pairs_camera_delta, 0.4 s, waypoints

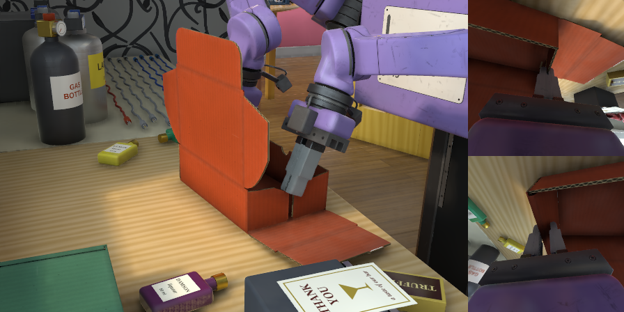R -28 -27 974, -30 86 41, 50 51 -70, 19. L 90 45 797, -36 93 9, 58 30 -76, 2. Base. Camera 1119, 0 -93 -36

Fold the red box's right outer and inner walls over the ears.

R: position x=-1 y=-1 z=+0 rotation rx=-8.3 ry=+1.8 rz=-4.7 grip=-10 | L: position x=+0 y=+9 z=+4 rotation rx=+0.4 ry=+0.3 rz=-0.8 grip=-2 | base forward=+0 left=+0 turn_left=+0.0
